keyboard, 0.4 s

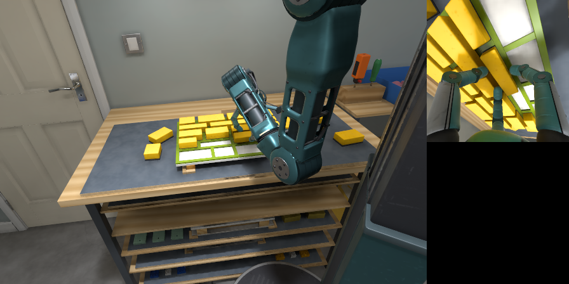R 103 436 716, -1 98 22, -80 12 -59, 47, tips 0 -30 152, 30 17 153, -27 16 152. Base. Camera 1404, -3 55 83, 100 5 0

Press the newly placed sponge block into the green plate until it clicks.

> a3 r16 w20 z2 thumb 0 0 1 index -1 0 -1 middle -1 1 0
